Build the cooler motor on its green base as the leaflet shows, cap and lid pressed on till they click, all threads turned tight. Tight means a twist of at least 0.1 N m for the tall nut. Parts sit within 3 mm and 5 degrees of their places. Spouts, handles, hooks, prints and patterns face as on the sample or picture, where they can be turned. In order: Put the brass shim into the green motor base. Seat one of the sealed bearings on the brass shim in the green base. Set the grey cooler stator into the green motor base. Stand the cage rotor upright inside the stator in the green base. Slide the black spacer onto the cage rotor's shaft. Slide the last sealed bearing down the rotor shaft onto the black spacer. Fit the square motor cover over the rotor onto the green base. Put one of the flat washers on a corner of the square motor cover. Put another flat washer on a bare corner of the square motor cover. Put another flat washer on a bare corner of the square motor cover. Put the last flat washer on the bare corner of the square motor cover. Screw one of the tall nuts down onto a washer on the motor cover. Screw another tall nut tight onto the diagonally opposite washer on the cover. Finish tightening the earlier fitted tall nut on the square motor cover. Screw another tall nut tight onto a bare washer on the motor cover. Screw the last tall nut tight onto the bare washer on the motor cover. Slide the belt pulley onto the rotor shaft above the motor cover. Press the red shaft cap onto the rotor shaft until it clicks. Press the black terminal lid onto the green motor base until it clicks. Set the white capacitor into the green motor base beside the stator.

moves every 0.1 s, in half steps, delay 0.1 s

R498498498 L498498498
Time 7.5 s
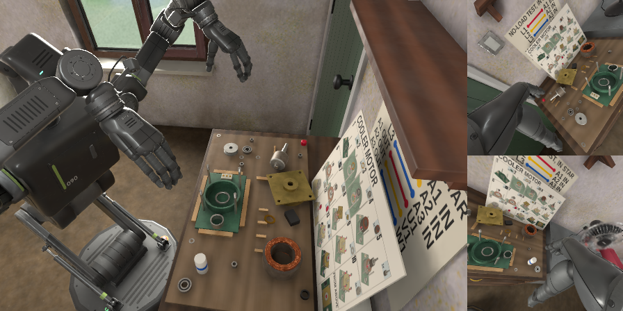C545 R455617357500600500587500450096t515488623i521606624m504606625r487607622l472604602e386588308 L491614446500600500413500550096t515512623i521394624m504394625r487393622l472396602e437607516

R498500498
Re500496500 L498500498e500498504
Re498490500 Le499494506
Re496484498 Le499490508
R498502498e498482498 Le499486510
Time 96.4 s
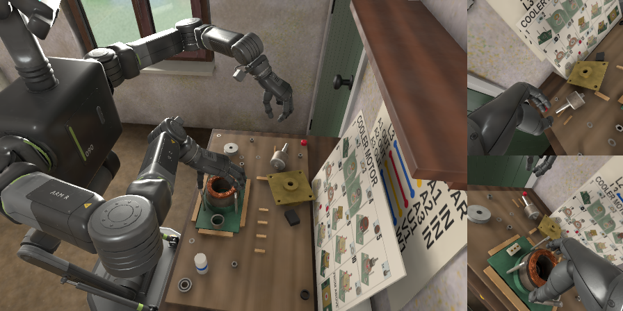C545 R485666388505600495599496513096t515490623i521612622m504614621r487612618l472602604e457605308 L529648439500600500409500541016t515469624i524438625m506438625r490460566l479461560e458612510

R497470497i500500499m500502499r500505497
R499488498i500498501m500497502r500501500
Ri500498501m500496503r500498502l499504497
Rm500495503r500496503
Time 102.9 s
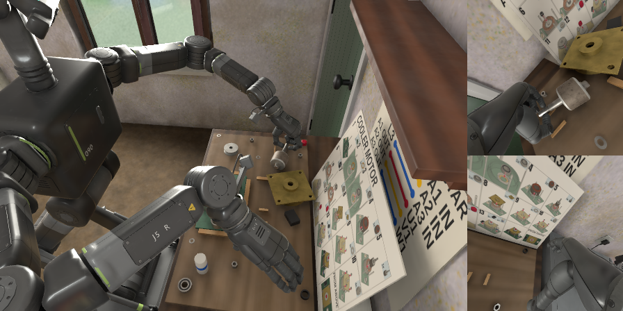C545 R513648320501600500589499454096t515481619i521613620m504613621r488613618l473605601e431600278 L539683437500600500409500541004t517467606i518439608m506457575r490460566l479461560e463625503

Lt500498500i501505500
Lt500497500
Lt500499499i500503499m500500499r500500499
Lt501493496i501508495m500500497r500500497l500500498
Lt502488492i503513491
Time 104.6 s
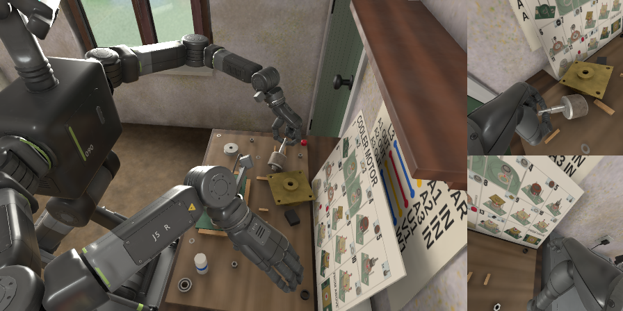C545 R513648320501600500589499454096t515481619i521613620m504613621r488613618l473605601e431600278 L537674433487595473409500541000t517465606i519444608m506457564r490459557l479459552e461624506

L486470475466500515500
L486474475466500515500m500499500r500498499l500499499
L489480480474500511500
L493488490486500506500
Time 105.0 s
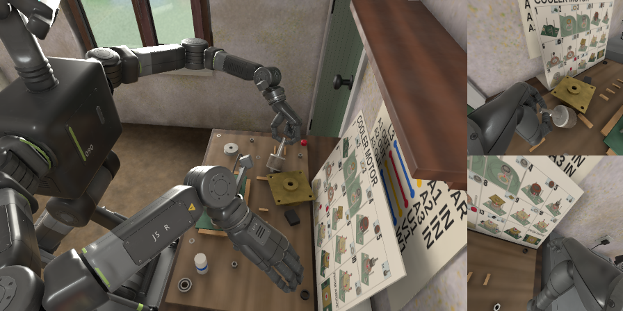C545 R513648320501600500589499454096t515481619i521613620m504613621r488613618l473605601e431600278 L535668427478585451409500541000t517465606i519444609m506455563r490458556l478459551e460628506

hold
hold
hold
L495490490512500495500t503482489i504517487
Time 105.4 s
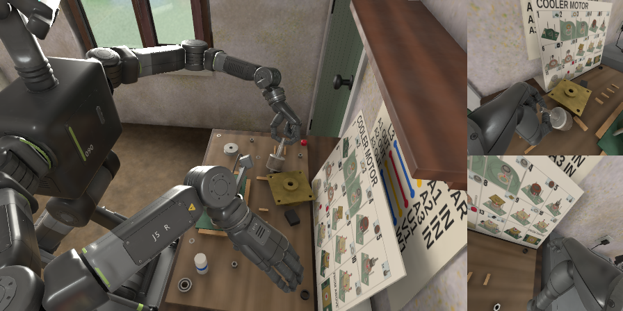C545 R513648320501600500589499454096t515481619i521613620m504613621r488613618l473605601e431600278 L534667425476581446409500541001t517465607i519444609m506455563r490457556l478458551e459629506

L491484483524500490500t503478485i505521483
L487480473531500486500t503477484i505522482
L485480473532500484500t504476484i506523482
L486482471534500485500
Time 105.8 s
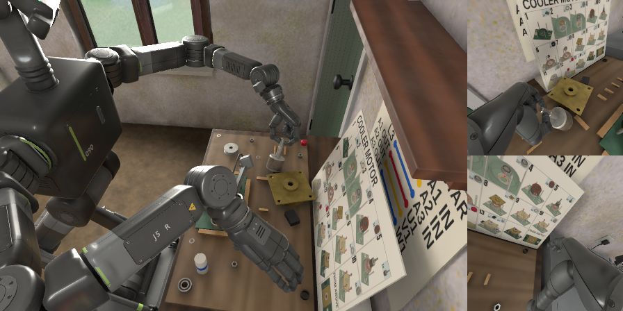C545 R513648320501600500589499454096t515481619i521613620m504613621r488613618l473605601e431600278 L533665422482590459409500541001t517465606i519444609m506455563r490457556l478458551e461625506

L485484473534500485500i506523481
L485486473534500485500e525466472
L486488471534500485500
L486486471534500485500
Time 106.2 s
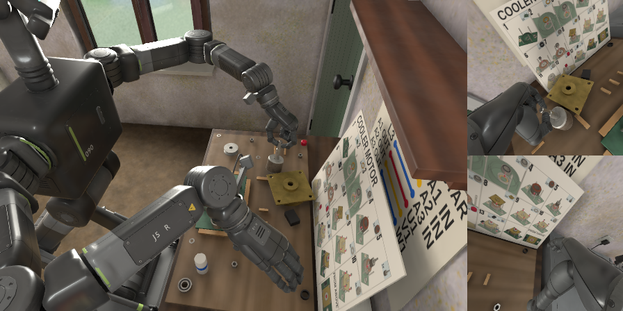C545 R513648320501600500589500454096t515481619i521613620m504613621r488613618l473605601e431600278 L531663418492598482409500541000t517465607i518444609m506455563r490457556l478458551e465619501

L487480473529500486500
L491468483519500491500
L494456492510500495500
L496464499502500499500
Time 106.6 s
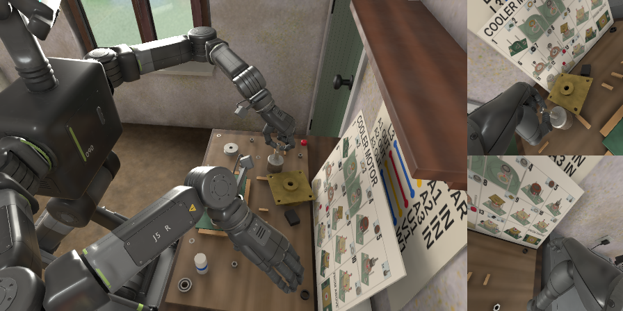C545 R513648320501600500589500454096t515481619i521613620m504613621r488613618l473605601e431600278 L529660414499600499409500541000t517465607i518444609m506455563r490457556l478458551e470614495

L498476501
hold
hold
hold
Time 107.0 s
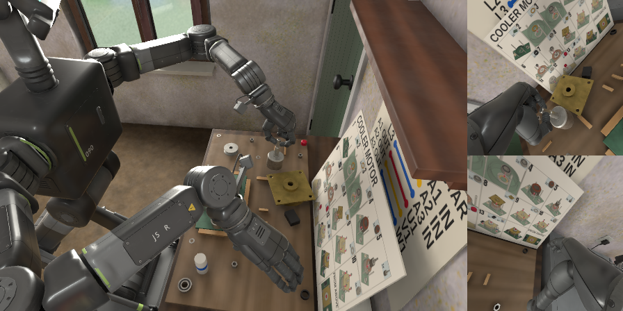C545 R513648320501600500589499454096t515481619i521613620m504613621r488613618l473605601e431600278 L529657414500600500409500541000t517465607i518444609m506455563r490457556l478458551e470612495

hold
hold
L496494501
hold
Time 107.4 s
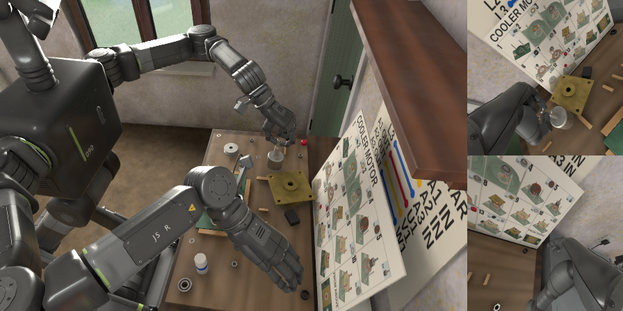C545 R513648320501600500589500454096t515481619i521613620m504613621r488613618l473605601e431600278 L529657414500600500409500541000t517465607i518444609m506455563r490457556l478458551e470612495

hold
hold
L496468499
L490444497
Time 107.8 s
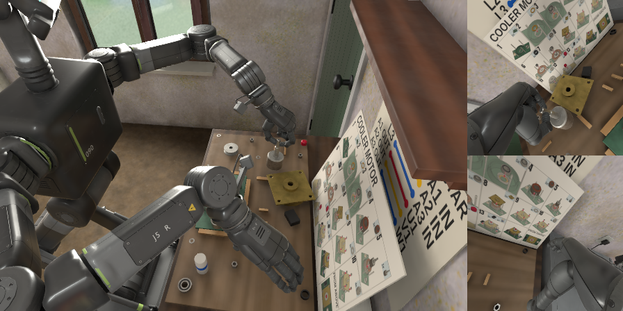C545 R513648320501600500589500454096t515481619i521613620m504613621r488613618l473605601e431600278 L529657414500600500409500541000t517465607i518444609m506455563r490457556l478458551e470612495

L483424489
L470428481e503462490
L458434473
L449446466
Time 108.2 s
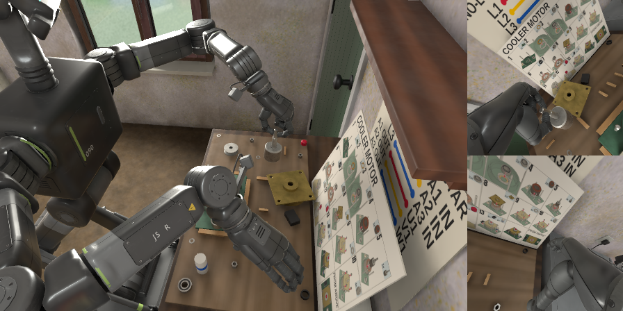C545 R513648320501600500589499454096t515481619i521613620m504613621r488613618l473605601e431600278 L525644411500600500409500541000t517465607i518444609m506455563r490457556l478458551e470607494

L440458462500498500500
L437466459
L435472458
L435472458
